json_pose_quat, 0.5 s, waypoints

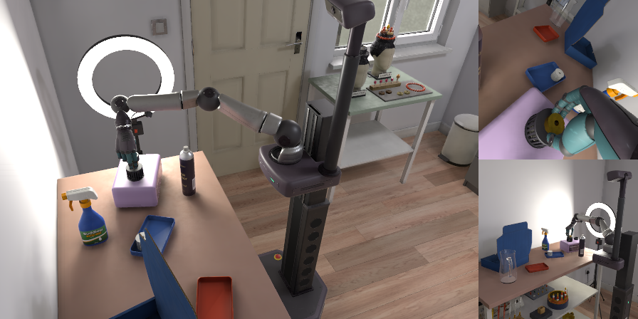R 667 -165 1176, 0 0 -100, 10 99 0, 29, tips 14 24 124, 24 68 126, 6 68 125, -10 43 56, -22 42 51. Base. Camera 736 1144 2120, -30 -75 -59, -93 36 2
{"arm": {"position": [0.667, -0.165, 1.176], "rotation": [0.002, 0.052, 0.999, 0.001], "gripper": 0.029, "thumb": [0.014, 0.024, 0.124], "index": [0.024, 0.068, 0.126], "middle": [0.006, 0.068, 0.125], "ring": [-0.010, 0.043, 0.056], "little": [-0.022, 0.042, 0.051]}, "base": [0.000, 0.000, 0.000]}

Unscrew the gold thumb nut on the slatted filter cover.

{"arm": {"position": [0.665, -0.166, 1.176], "rotation": [-0.001, 0.085, 0.996, 0.000], "gripper": 0.036, "thumb": [0.014, 0.019, 0.124], "index": [0.024, 0.073, 0.126], "middle": [0.006, 0.072, 0.125], "ring": [-0.011, 0.043, 0.056]}, "base": [-0.001, 0.000, 0.000]}
